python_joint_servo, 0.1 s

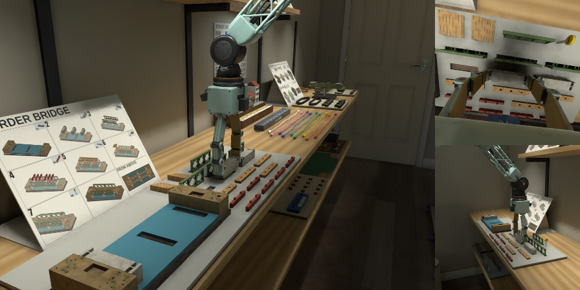R joints -4 52 85 0 43 4, 921 63 58, 0 0 -100, 0 -100 0, 115. Torso joints 163. Camera 490 1019 430, 42 -86 -29, -90 -44 0
arm.servo_j([-0.069, 0.901, 1.489, 0.005, 0.748, 0.067])
arm.gripper.move(0.115)
torso.move(0.163)

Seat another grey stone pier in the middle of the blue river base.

arm.servo_j([-0.089, 0.872, 1.473, -0.001, 0.802, 0.038])
arm.gripper.move(0.110)
